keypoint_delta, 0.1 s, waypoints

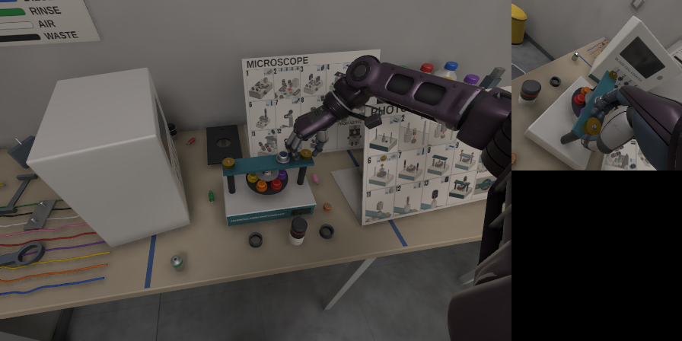R 117 402 415, -1 100 0, -99 -1 -15, 32, tips 13 17 104, 20 61 105, 5 62 105, -9 34 56, -18 33 50. Base. Head -12 48. Camera 566, 0 74 67, 100 0 0

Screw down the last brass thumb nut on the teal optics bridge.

R501500501494501499509501501t500504500i500496500m500497500r500500499l500500500 B500500500
